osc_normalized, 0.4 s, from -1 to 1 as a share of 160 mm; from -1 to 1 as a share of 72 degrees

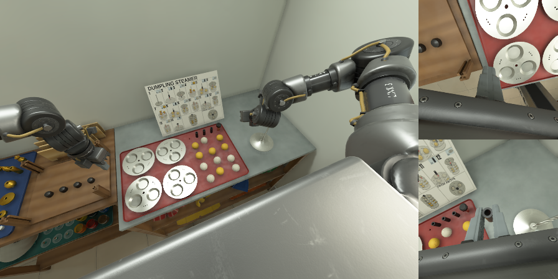R 532 -390 227, 70 -21 -69, -28 -96 0, 16. L 522 267 186, -1 0 -100, -50 -87 1, 0. Base. Head -22 54. Camera 118 -27 746, 54 -22 -81, -37 -93 0

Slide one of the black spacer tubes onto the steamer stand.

[-0.236, -0.521, 0.116, 0.005, 0.001, 0.008, 0.83, 0.000, 0.000, 0.000, 0.000, 0.000, 0.000, 0.99, 0.000, 0.000, 0.000, 0.000, 0.000]
